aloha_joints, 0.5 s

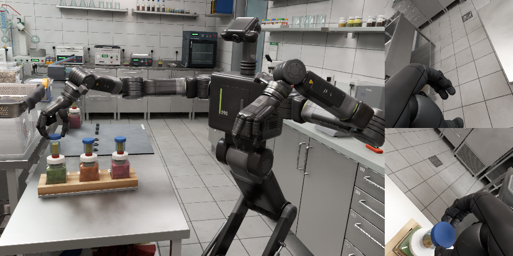R joints 87 33 -70 58 -124 73 -143, 686 -297 219, 1 1 -100, 97 -23 1, 36, tips 15 21 124, 25 72 126, 6 71 125, -10 43 56, -22 42 51. L joints 79 79 -48 118 87 -84 24, 404 341 303, 0 0 -100, -97 24 0, 37, tips 15 -21 125, 24 -73 125, 7 -73 125, -10 -40 66, -21 -39 59. Torso joints 336. Base. Camera 1136 883 585, -67 -70 -26, -73 68 5
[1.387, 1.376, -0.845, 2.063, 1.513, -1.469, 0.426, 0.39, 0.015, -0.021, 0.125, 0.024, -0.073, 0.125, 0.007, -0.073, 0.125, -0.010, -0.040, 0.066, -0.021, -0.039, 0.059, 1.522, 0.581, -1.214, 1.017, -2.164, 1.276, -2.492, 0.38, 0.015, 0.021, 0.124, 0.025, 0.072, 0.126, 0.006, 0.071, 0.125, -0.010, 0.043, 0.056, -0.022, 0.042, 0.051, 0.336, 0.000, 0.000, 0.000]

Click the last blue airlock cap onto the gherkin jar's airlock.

[1.387, 1.376, -0.845, 2.062, 1.513, -1.468, 0.425, 0.39, 0.016, -0.021, 0.125, 0.024, -0.073, 0.125, 0.007, -0.073, 0.125, -0.010, -0.040, 0.066, -0.021, -0.039, 0.059, 1.536, 0.541, -1.270, 1.012, -2.234, 1.303, -2.478, 0.22, 0.016, 0.035, 0.121, 0.024, 0.064, 0.124, 0.006, 0.066, 0.123, -0.010, 0.043, 0.056, -0.022, 0.042, 0.051, 0.336, 0.000, 0.000, 0.000]
